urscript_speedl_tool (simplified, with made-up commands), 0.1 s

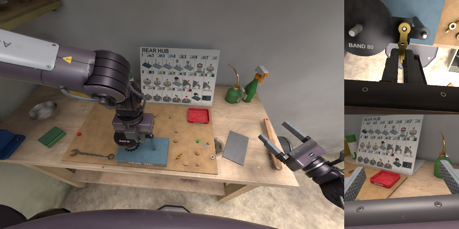R 358 409 258, -44 0 90, 90 0 44, 110. L -113 430 239, 0 100 0, 100 0 -7, 9. Base. Camera 624, 0 78 63, 100 0 0

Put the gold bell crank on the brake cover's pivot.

right: speedl(in_tool([0.000, 0.000, 0.000, 0.00, 0.00, 0.00]), a=5)
right: rq_move(0)
left: speedl(in_tool([-0.002, 0.001, 0.027, 0.00, 0.00, 0.00]), a=5)
left: rq_move(241)
set_base([0.000, 0.000, 0.00])
